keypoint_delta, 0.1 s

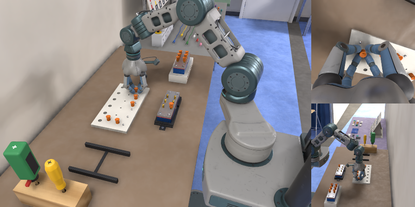R -94 623 885, 1 100 0, -68 1 -73, 21, tips 0 -20 158, 21 0 157, 0 20 157, -20 0 158. Base. Camera 654, 0 63 78, 100 1 0

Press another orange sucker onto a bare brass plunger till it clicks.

R500500500495500495505500505t500505500i496500500m500496500r506500500 B500500500
